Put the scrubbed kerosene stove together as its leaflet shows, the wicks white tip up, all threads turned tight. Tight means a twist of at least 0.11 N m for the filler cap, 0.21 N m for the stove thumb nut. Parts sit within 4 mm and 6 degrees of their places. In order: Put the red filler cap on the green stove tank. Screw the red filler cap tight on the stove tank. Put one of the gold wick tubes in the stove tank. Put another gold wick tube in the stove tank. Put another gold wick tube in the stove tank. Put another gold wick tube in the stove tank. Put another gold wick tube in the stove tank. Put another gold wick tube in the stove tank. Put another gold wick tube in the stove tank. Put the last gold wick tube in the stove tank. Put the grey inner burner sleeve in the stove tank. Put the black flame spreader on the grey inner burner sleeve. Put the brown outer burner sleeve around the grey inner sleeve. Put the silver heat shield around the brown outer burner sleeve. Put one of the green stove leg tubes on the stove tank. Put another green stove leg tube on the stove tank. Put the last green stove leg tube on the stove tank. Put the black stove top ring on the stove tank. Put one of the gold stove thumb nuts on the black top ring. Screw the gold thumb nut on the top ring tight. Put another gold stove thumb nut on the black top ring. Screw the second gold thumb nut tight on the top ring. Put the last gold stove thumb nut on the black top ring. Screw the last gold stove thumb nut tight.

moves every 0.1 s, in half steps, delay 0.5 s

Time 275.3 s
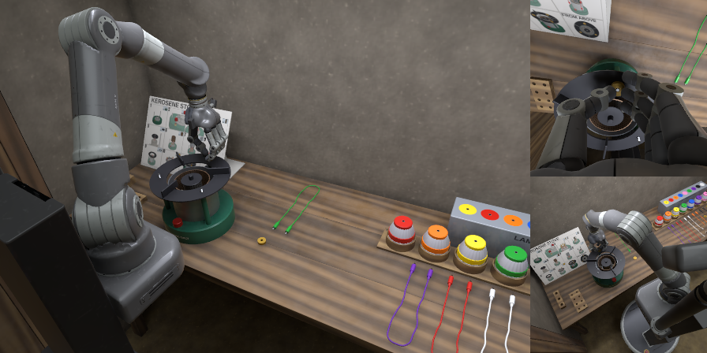C536 R436683546502600499591498459007t500484675i530514677m500514677r470515678e401560471

R499534502
R497546501t500501500
R497556501499504502500
R499558502497528501500t500503500i500499500m500498502r500499500
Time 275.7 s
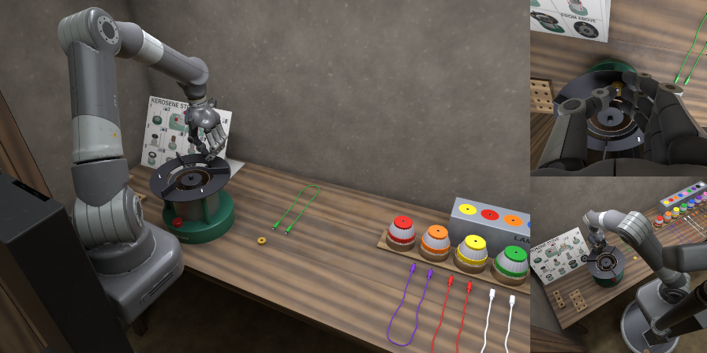C536 R437683546502600499591497459005t500485675i530514678m500514677r470513678e400560471

R500556500497552501500t500505499i500497500m500496502r500498500
R498556499497564501500t500507498i500497499r500497499
R501552498496564500500m500493500
R500538496496542500500m500493500
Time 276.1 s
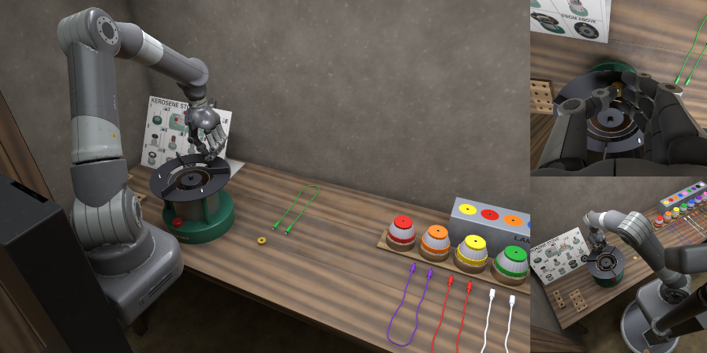C536 R436684546502600500591498458006t500486674i530513677m500515675r470513677e400560472

R498522495496518500500t500505500
R498520495t500505499
hold
Rt500503499m500494500
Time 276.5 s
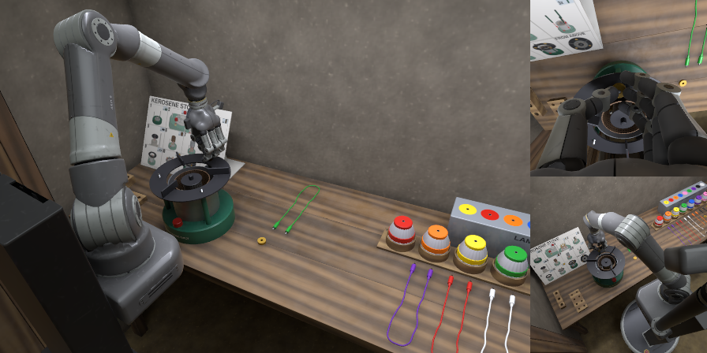C536 R436684546502600500570499429006t500488673i530510677m500518676r470511677e398561473

Rt500502500i500501501m500495500r500501501
R500524496t500501500i500502501m500496500r500502501
R499538497
R499552497499506502500t500500501m500497500
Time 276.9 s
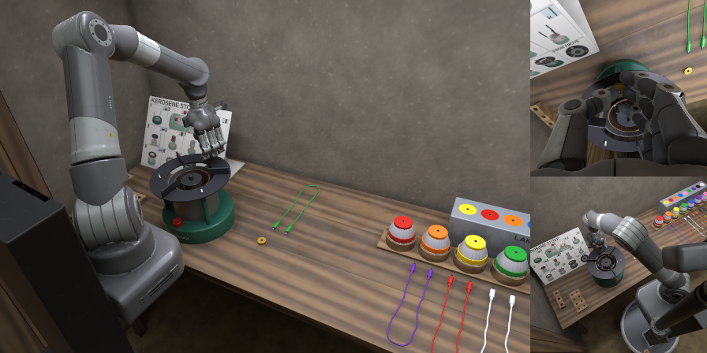C536 R436684546502600499561498421006t500488674i530510676m500517677r470510676e396562473

R499556497497530501500i500501500r500501500
R500552496497550501500t500501501m500495501
R499538497496538500500t500503500i500499499r500499499
R499522497496516500500t500504499i500498499m500493500r500498499
R499520497
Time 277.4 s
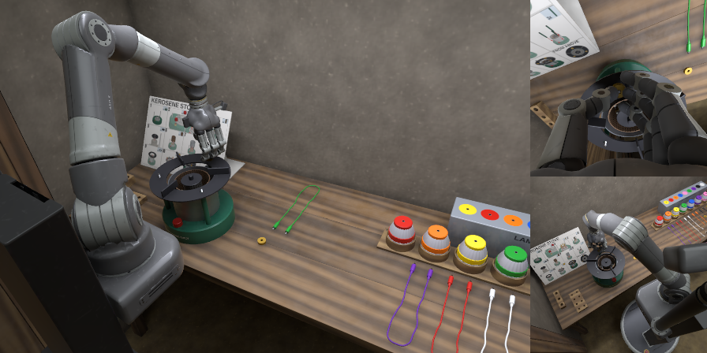C536 R437684546502600500560498420006t500488673i530511677m500517676r470511677e396562474

Rm500494500
Rt500504499
hold
R501522498m500495500
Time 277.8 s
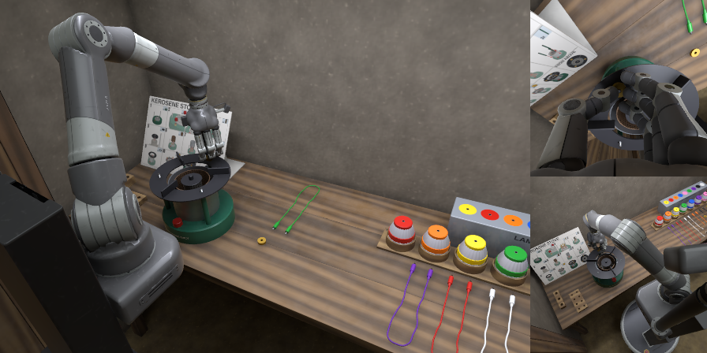C536 R436684546501600499539498408006t500488673i530511677m500517676r470511677e393563474

R502532496t500503500i500500501
R503542495500506500500r500501501
R503544495497530501500i500501500
R502542496497550501500t500502500
R502542496497538501500i500501500m500496501
R504540496
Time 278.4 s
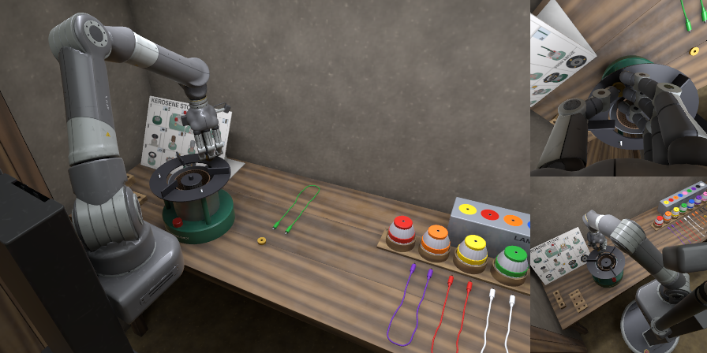C536 R436684546501600499539498408006t500487674i530510676m500517677r470510676e393563474

hold
R504540497496504498500t500503500m500495501
Ri500499500
hold
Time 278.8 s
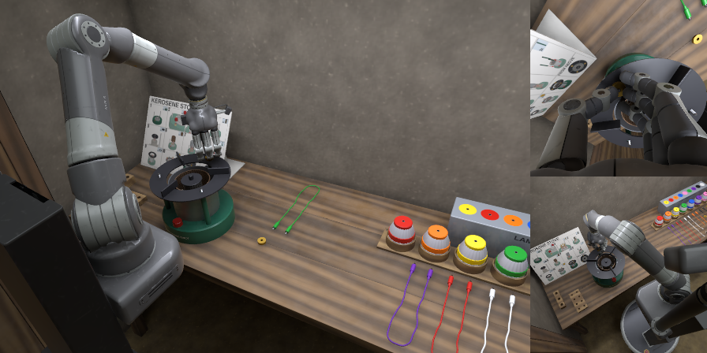C536 R436684546501600499521499402006t500487674i530511677m500517676r470511677e391564475

hold
hold
hold
hold
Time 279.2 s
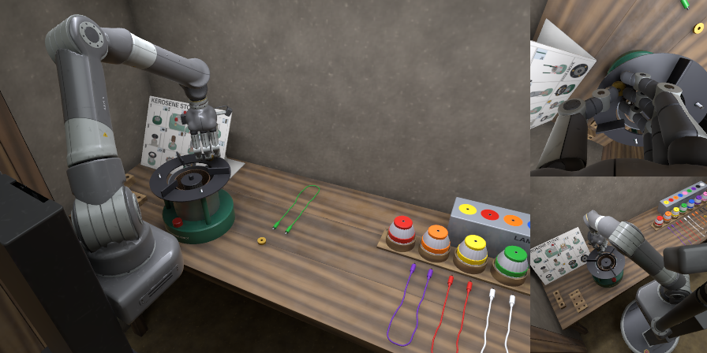C536 R436684546500600500515500401006t500487673i530511677m500517676r470511677e391564475

Rt500502500i500501500
hold
hold
R502524496
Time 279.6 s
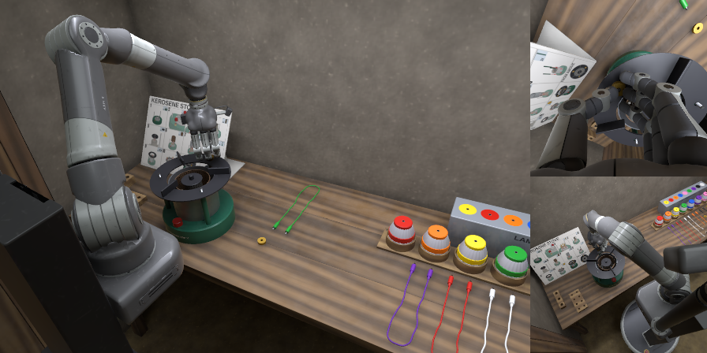C536 R436684546501600499514499401006t500487673i530511677m500517676r470511677e391565475

R502510496
R501498498497500501500t500503500m500496500
R501490498499492502500m500497500
R501490498500456500500t500502500m500498500
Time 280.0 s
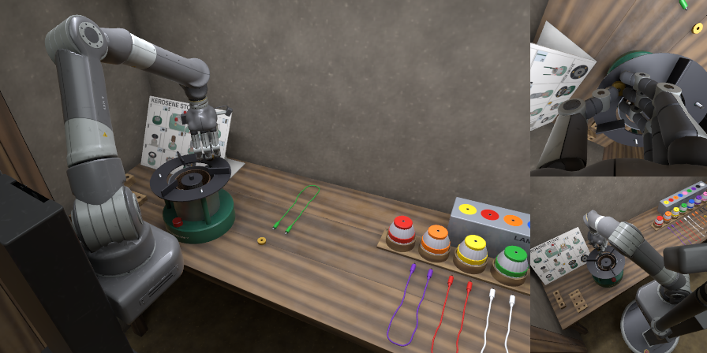C536 R436684546501600499514499401006t500487673i530511677m500517676r470511677e391565475

R501492498500416500500t500501500i500501501m500499500r500501500
R500498500500398500500t500495501i500503501m500501500r500503500
R502500501500404500500r500503501
R500500500500440500500t500496501
